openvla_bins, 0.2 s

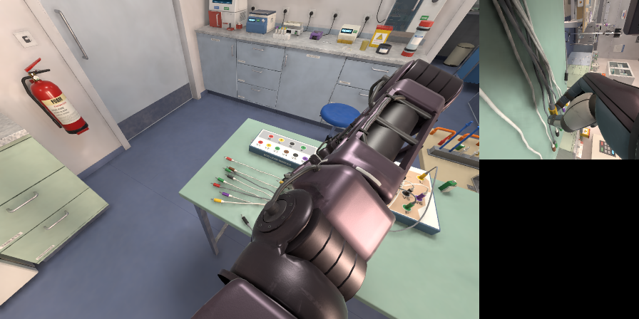R 158 83 626, -61 22 76, -49 64 -58, 1, tips 12 29 105, 13 48 106, 5 37 56, -8 34 50, -17 33 45. Base. Head -56 48. Camera 1412, 0 -67 -74

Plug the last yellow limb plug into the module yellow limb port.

128 127 127 128 128 128 0 128 128 128 128 128 128 128 128 128 127 129 128 128 129 128 128 128 128 128 128
